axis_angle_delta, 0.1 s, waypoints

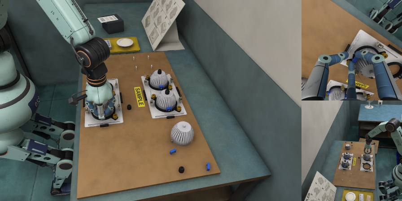R 342 -260 65, -1 1 -100, 2 100 1, 22, tips 0 -18 146, 17 9 146, -17 9 146. Base. Camera 377 -807 637, 19 70 -69, 98 -22 4

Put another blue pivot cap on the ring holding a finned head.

position: 0.0 0.0 -0.6; rotation: -0.40 0.86 -0.31 0.2; gripper: 1.9; thumb: 0.0 0.0 0.0; index: -0.2 -0.1 0.0; middle: 0.2 -0.1 -0.1
base: -0.1 0.0 0.0
